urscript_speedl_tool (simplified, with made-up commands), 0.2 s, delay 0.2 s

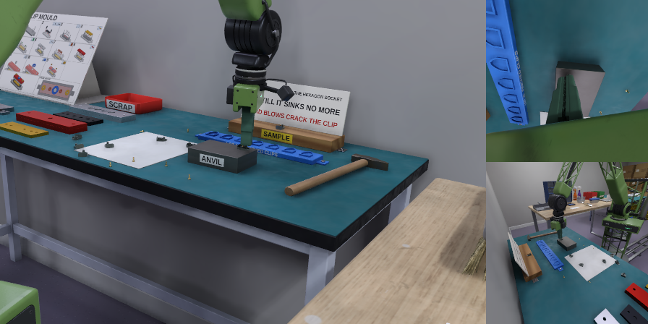R 20 298 1060, -1 100 2, -18 1 -98, 1. Camera 338, 1 30 95, 100 -5 0

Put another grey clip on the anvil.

speedl(in_tool([0.000, 0.000, 0.000, 0.00, 0.00, 0.00]), a=5)
rq_move(215)
